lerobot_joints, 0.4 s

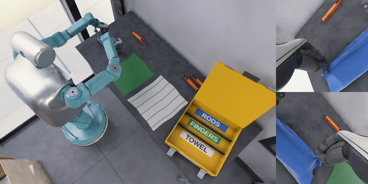R joints 80 10 -78 69 45 -80 67, 609 -37 54, -17 2 -99, 98 -12 -17, 0, tips 16 48 121, 27 52 124, 4 53 124. L joints 64 10 -32 62 30 -80 8, 656 148 53, -16 4 -99, -95 27 17, 0, tips 15 -45 124, 22 -49 125, 5 -45 124. Torso joints 264. Base. Camera 35 -796 1339, 27 28 -92, 63 -77 -4
{"right_j1.pos": 80.5, "right_j2.pos": 9.6, "right_j3.pos": -78.5, "right_j4.pos": 69.3, "right_j5.pos": 44.7, "right_j6.pos": -79.5, "right_j7.pos": 66.8, "right_grip.pos": 0, "right_thumb_x.pos": 15.8, "right_thumb_y.pos": 48.0, "right_thumb_z.pos": 121.4, "right_index_x.pos": 26.6, "right_index_y.pos": 51.8, "right_index_z.pos": 124.1, "right_middle_x.pos": 3.5, "right_middle_y.pos": 52.5, "right_middle_z.pos": 123.8, "left_j1.pos": 63.6, "left_j2.pos": 10.1, "left_j3.pos": -32.5, "left_j4.pos": 62.1, "left_j5.pos": 29.5, "left_j6.pos": -79.6, "left_j7.pos": 7.7, "left_grip.pos": 0, "left_thumb_x.pos": 14.5, "left_thumb_y.pos": -44.7, "left_thumb_z.pos": 123.8, "left_index_x.pos": 21.9, "left_index_y.pos": -49.2, "left_index_z.pos": 125.2, "left_middle_x.pos": 4.6, "left_middle_y.pos": -44.9, "left_middle_z.pos": 124.5, "t1.pos": 263.8, "forward.pos": 0.0, "left.pos": 0.0, "turn_left.pos": 0.0}

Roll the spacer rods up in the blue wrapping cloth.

{"right_j1.pos": 79.8, "right_j2.pos": 8.3, "right_j3.pos": -78.9, "right_j4.pos": 64.3, "right_j5.pos": 42.4, "right_j6.pos": -75.0, "right_j7.pos": 65.1, "right_grip.pos": 0, "right_thumb_x.pos": 18.8, "right_thumb_y.pos": 67.7, "right_thumb_z.pos": 110.6, "right_index_x.pos": 19.9, "right_index_y.pos": 37.9, "right_index_z.pos": 117.0, "right_middle_x.pos": 4.5, "right_middle_y.pos": 46.4, "right_middle_z.pos": 120.5, "left_j1.pos": 64.9, "left_j2.pos": 8.3, "left_j3.pos": -32.6, "left_j4.pos": 55.8, "left_j5.pos": 28.6, "left_j6.pos": -73.1, "left_j7.pos": 5.9, "left_grip.pos": 0, "left_thumb_x.pos": 18.9, "left_thumb_y.pos": -72.1, "left_thumb_z.pos": 110.0, "left_index_x.pos": 18.7, "left_index_y.pos": -30.4, "left_index_z.pos": 115.6, "left_middle_x.pos": 5.1, "left_middle_y.pos": -36.8, "left_middle_z.pos": 119.7, "t1.pos": 263.8, "forward.pos": 0.1, "left.pos": 0.0, "turn_left.pos": 0.0}
